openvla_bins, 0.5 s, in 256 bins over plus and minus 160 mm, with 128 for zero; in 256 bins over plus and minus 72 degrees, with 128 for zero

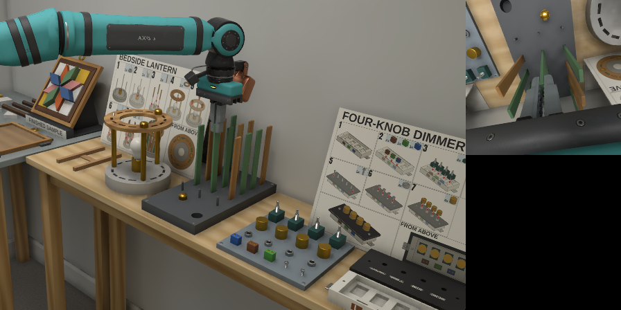R -40 -70 1314, -7 93 36, -78 -28 56, 5. Camera 619, 7 -93 -36

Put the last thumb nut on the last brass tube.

128 133 130 128 128 128 0
